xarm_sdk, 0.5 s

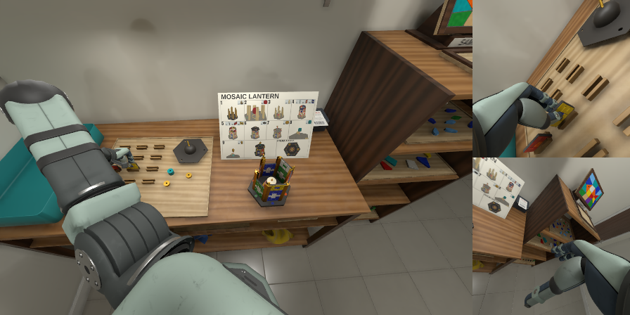R 404 -250 422, 1 0 -100, 100 0 1, 81, tips 13 -10 103, 18 89 104, 3 90 105, -11 90 102. L 234 666 59, 0 0 -100, -82 -57 0, 1, tips 12 -32 104, 19 -45 106, 4 -45 105, -8 -34 51. Base. Head 33 53. Camera 114 44 684, 51 33 -80, 55 -84 0
right.set_servo_cartesian([403.8, -249.8, 422.5, 179.6, 0.2, 90.0])
right.set_gripper_position(850)
right.move_thumb(12.5, -10.3, 103.3)
right.move_index(17.8, 89.0, 104.3)
right.move_middle(3.3, 89.6, 105.3)
right.move_ring(-10.6, 89.9, 102.2)
left.set_servo_cartesian([233.5, 665.8, 58.8, -180.0, 0.1, -55.4])
left.set_gripper_position(7)
left.move_thumb(11.9, -31.6, 104.1)
left.move_index(18.7, -44.9, 106.1)
left.move_middle(3.8, -44.9, 105.1)
left.move_ring(-8.2, -33.8, 50.5)
base.move(0.0, 0.0, 0.0)
head.move(33.1, 52.7)

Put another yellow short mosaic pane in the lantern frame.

right.set_servo_cartesian([404.0, -251.0, 422.1, 179.6, 0.1, 90.0])
left.set_servo_cartesian([290.6, 562.0, 113.2, -183.1, 0.3, -54.8])
left.set_gripper_position(0)
left.move_thumb(15.4, -51.4, 95.6)
left.move_index(16.7, -32.1, 100.9)
left.move_middle(4.1, -35.4, 100.1)
left.move_ring(-8.2, -34.8, 47.9)
